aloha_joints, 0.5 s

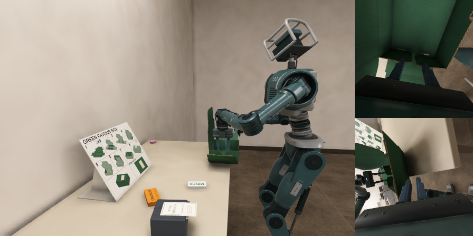R joints -22 31 15 107 89 -71 -1, 344 -267 840, 37 75 -54, -1 -58 -82, 14. L joints 55 35 -73 106 62 -94 -27, 402 125 870, -2 1 -100, -100 5 2, 46. Torso joints 445. Base. Camera 346 1390 1266, 25 -96 -16, -97 -25 -4
[0.954, 0.607, -1.276, 1.848, 1.090, -1.644, -0.467, 0.42, -0.387, 0.544, 0.261, 1.864, 1.556, -1.240, -0.024, 0.12, 0.445, 0.000, 0.000, 0.000]

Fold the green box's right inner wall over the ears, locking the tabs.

[0.931, 0.609, -1.291, 1.840, 1.041, -1.599, -0.462, 0.43, -0.377, 0.548, 0.251, 1.882, 1.548, -1.241, 0.003, 0.12, 0.444, 0.000, 0.000, -0.001]
